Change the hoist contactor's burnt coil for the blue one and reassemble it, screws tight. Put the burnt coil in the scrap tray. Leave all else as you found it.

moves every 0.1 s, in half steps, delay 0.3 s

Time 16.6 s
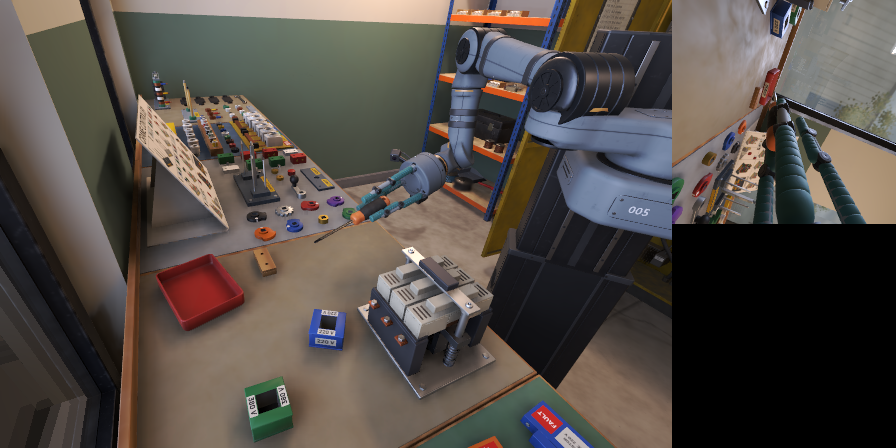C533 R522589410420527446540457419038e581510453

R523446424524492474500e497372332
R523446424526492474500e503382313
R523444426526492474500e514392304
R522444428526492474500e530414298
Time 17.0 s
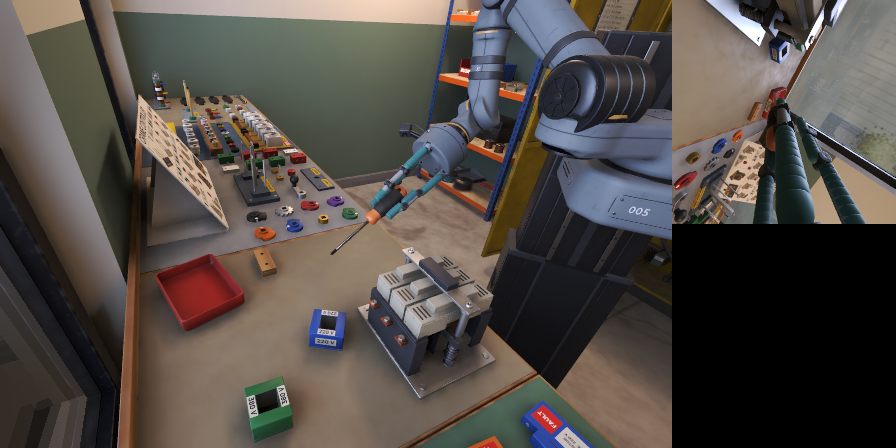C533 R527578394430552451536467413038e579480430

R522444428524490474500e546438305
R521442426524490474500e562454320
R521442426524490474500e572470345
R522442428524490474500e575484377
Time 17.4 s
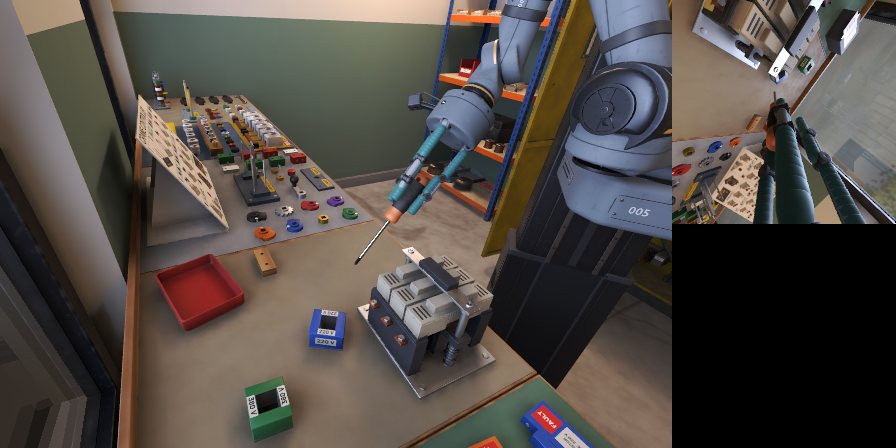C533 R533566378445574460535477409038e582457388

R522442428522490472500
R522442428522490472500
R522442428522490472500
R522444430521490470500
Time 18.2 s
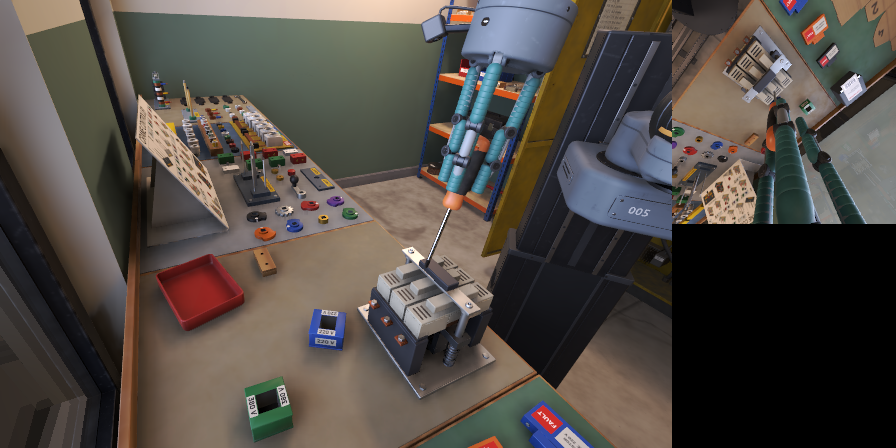C533 R543542347486598486543494410038e607449344

R503538488
R502536496
R502522500
hold
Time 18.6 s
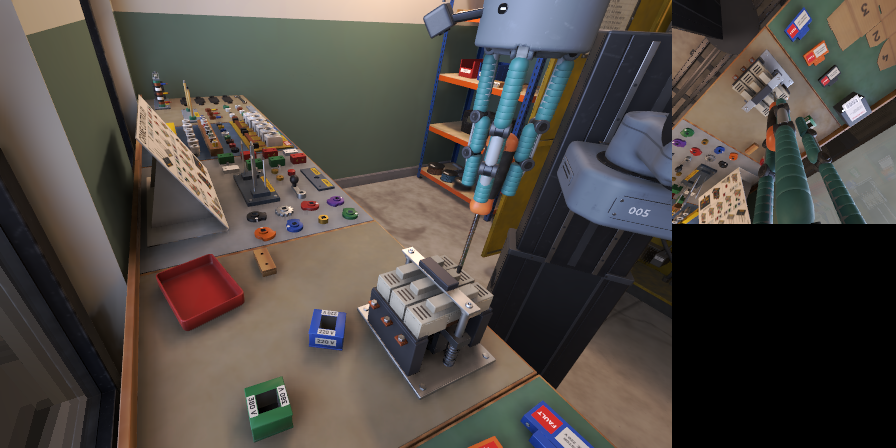C533 R546540337501600496546496411038e602450341

hold
hold
R511506485504514498500
R520512472506526497500
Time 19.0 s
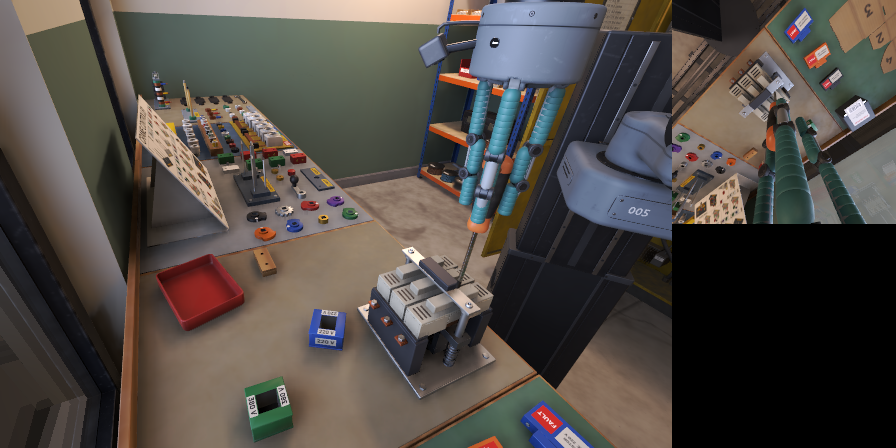C533 R547546336501600495546495411038e601450341

R516510476506520499500
R507504489
R500500500498502500500
hold
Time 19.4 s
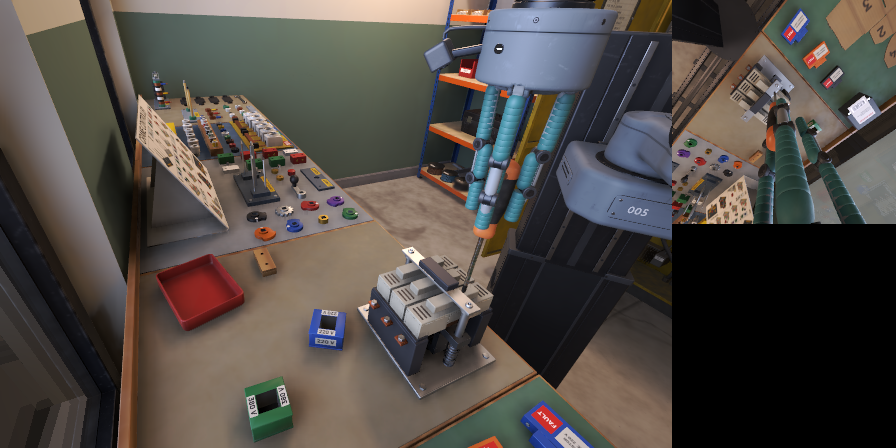C533 R549547334502600497537497407038e602450339

hold
R504502496
R507504491
hold
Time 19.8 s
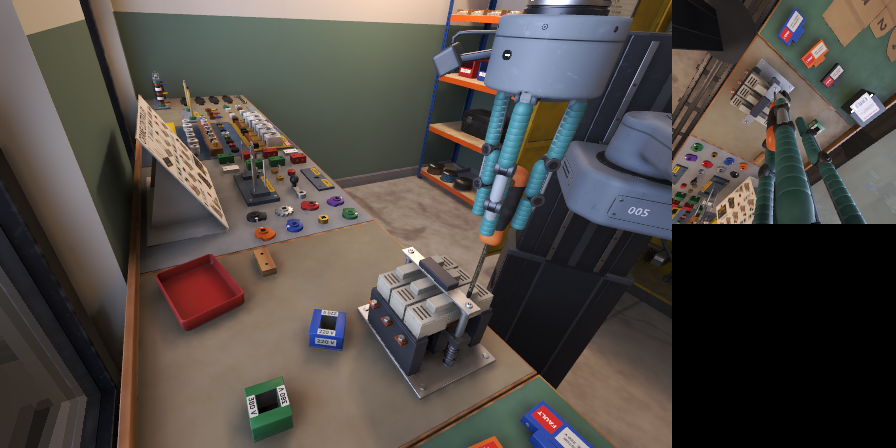C533 R549547333502600498534497406038e602450338

R502504498
R500508502
R500512502
R500510500
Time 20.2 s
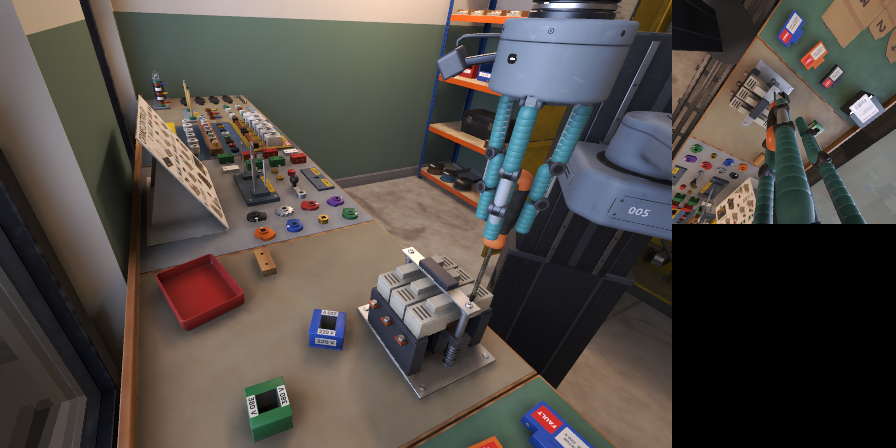C533 R550548331502600498534497406038e603450338

R500508500
hold
hold
R506506495500450500500
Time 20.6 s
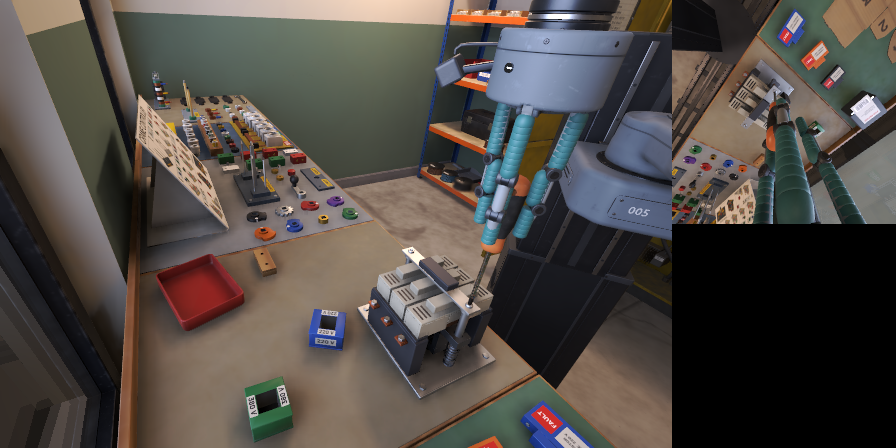C533 R550550332502600498534497406038e602450338

R509506493500402500500
R514506495500382500500
R514506497500378498500
R514506501500378498500
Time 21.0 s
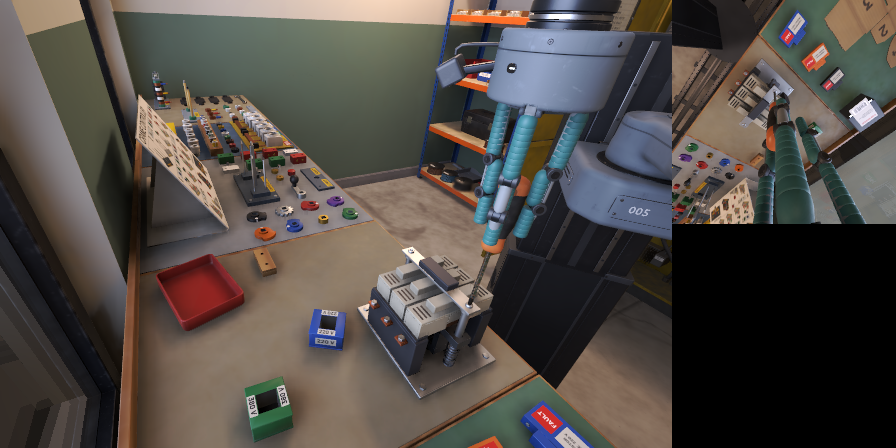C533 R551550331502600498546497411038e602450338

R512504503500378498500
R513502507500378498500
R511502509500378498500
R509502511500378498500
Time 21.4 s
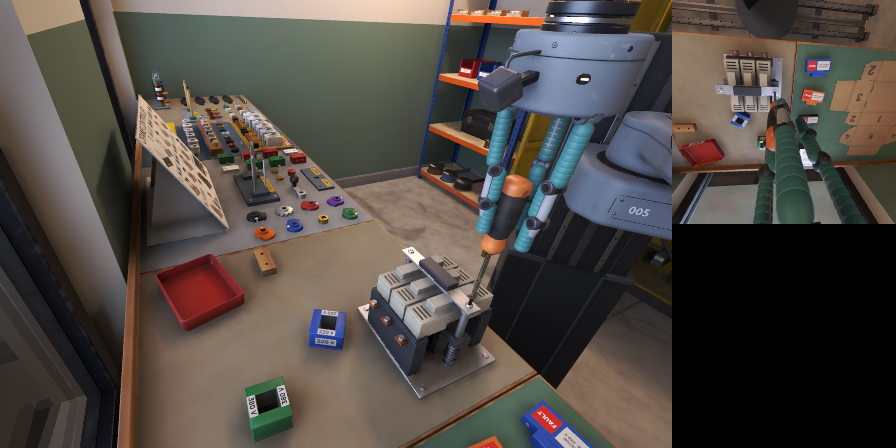C533 R554550331503600501598498478038e604450338

R505502512500380498500
R501502512500380498500
R499502512500380498500
R497502510500380498500e501498510
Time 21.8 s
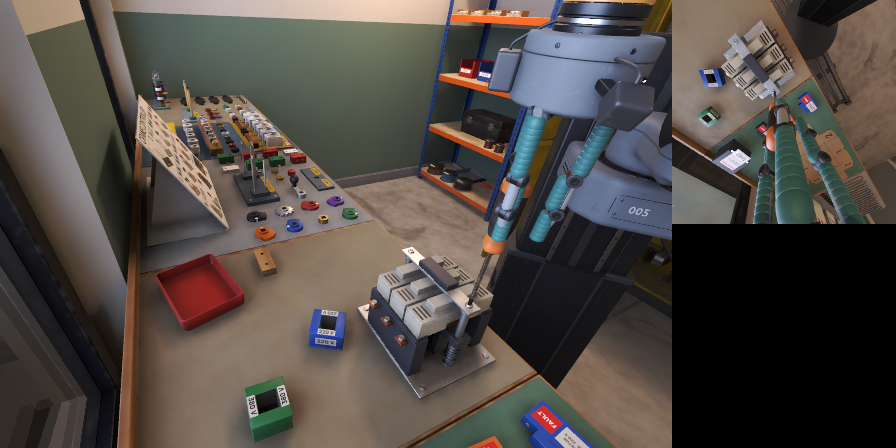C533 R556550333501600503578497563038e606449340

R495502511500380498500
R493502509500380498500
R491502507500380496500
R488502505500380496500
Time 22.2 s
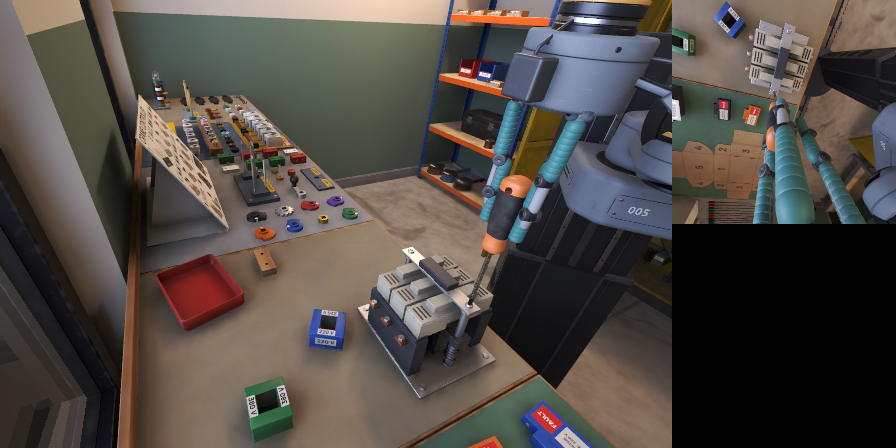C533 R556550336499600503500497600038e608449343

R488502501500380498500
R488502499500380498500
R488502495502380498500
R489502493500380498500
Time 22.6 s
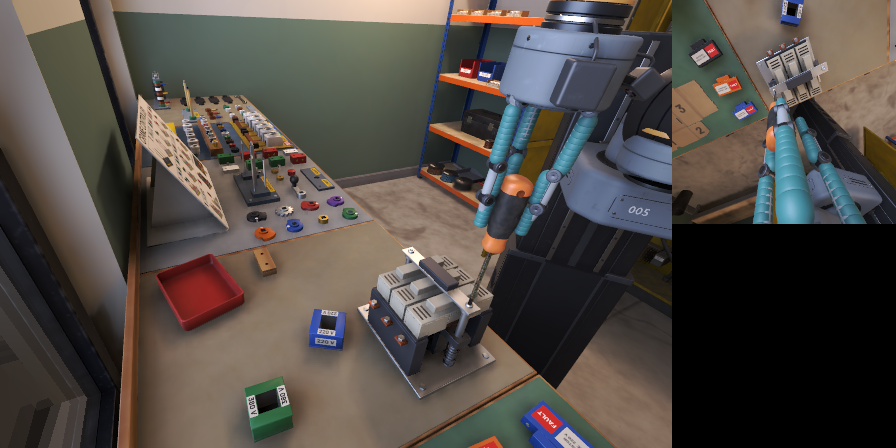C533 R554550338498600502423497563038e606448347

R491502493500390498500
R496500496500436500500
R500498500500490500500
R502490502500524500500
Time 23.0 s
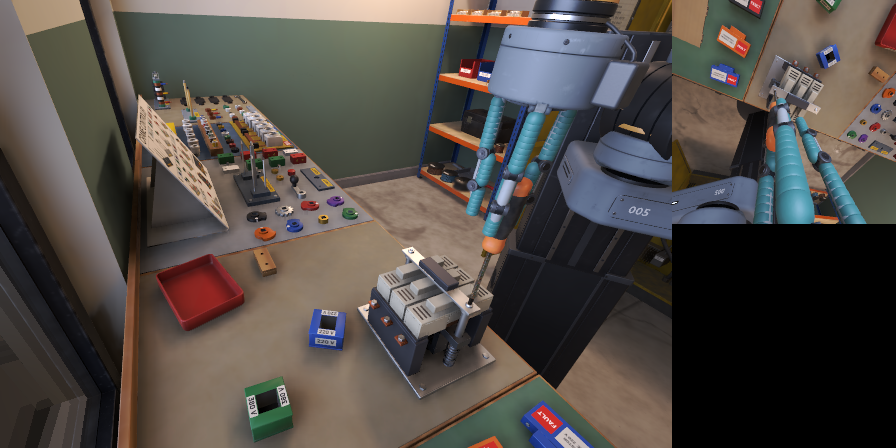C533 R551550337498600500402498480038e602448352

R504486502502544500500
R507490505500574500500
R513496507500604500500
R514498505500618500500
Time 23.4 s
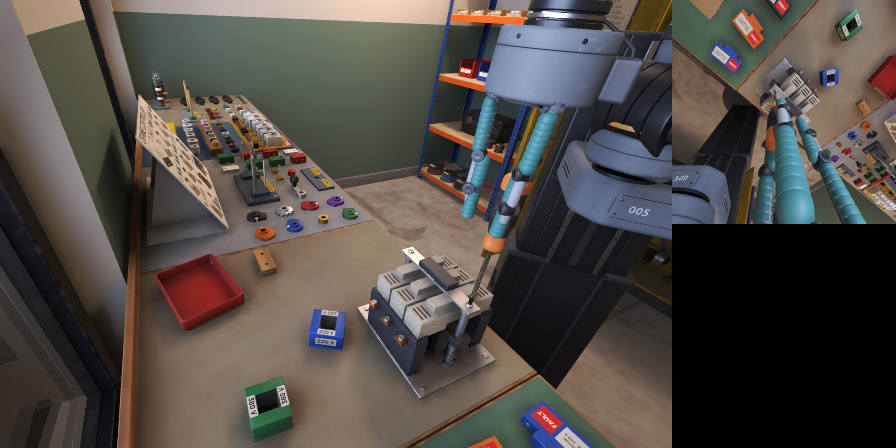C533 R550549337498600499408498461038e602448354

R514498501500620500500
R514500497500620500500
R514500495502620500500
R511500493502620502500
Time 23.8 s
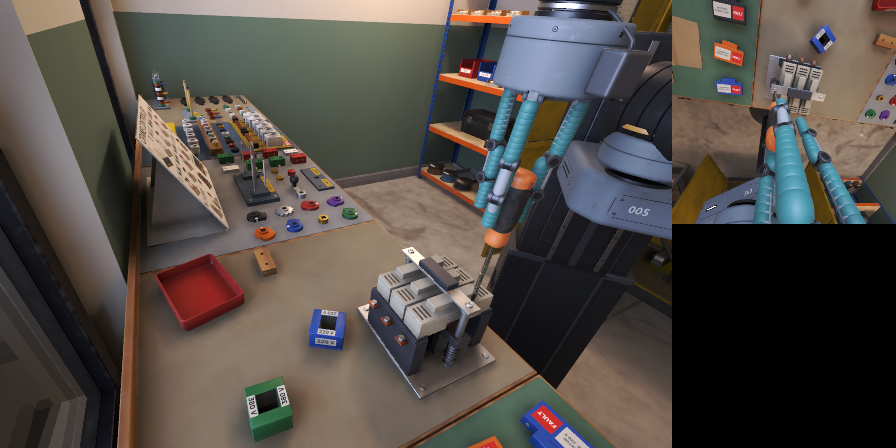C533 R553548338498600500404498529038e606448351

R509500489500622502500
R507500487498620502500
R505500488498620502500
R501500486500620502500
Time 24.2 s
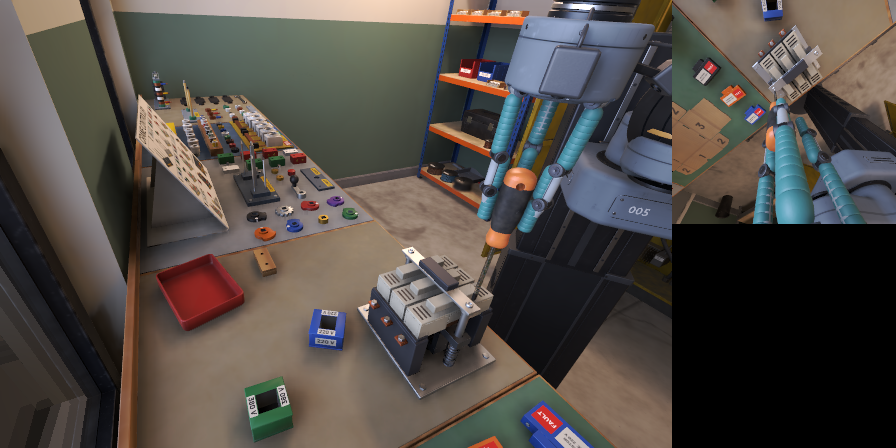C533 R555548337499600503462497592038e608448345

R499498484500622500500
R495500486500622500500
R491500489498620502500
R491500491498620502500
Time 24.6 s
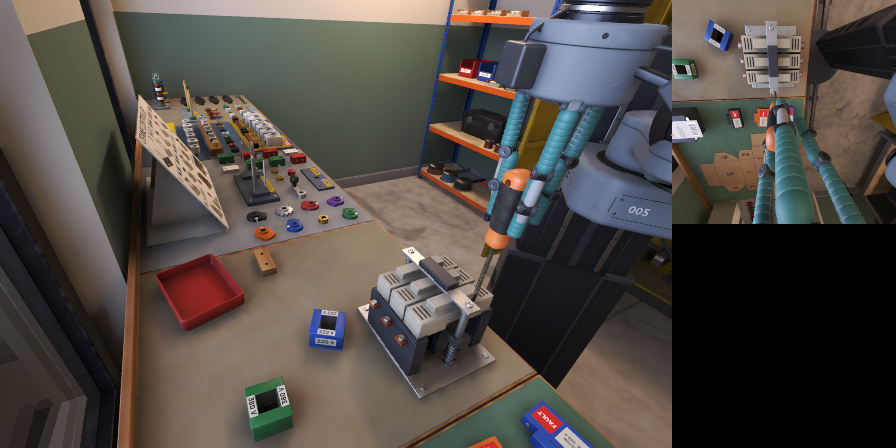C533 R556548334501600503548497588038e608449342

R489498493500622502500
R488500495500622500500
R486500497500620502500
R486500501500620502500
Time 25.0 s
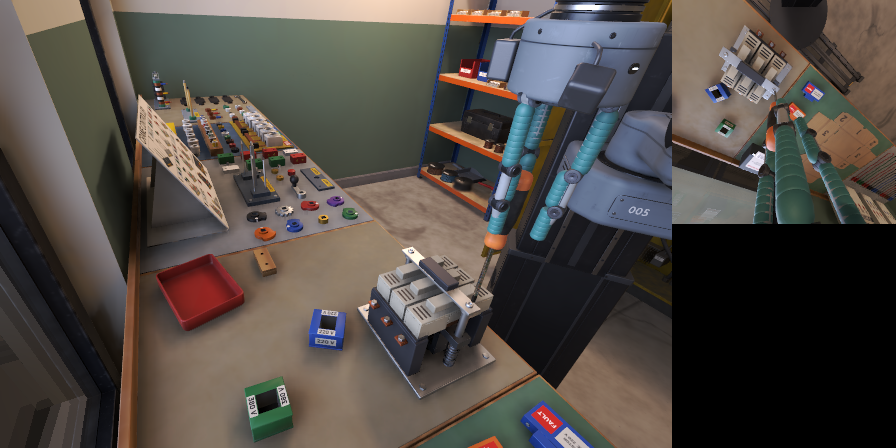C533 R555548331503600501598497517038e606449339

R486500505500614502500
R492508503500572500500
R498516502
R500514500
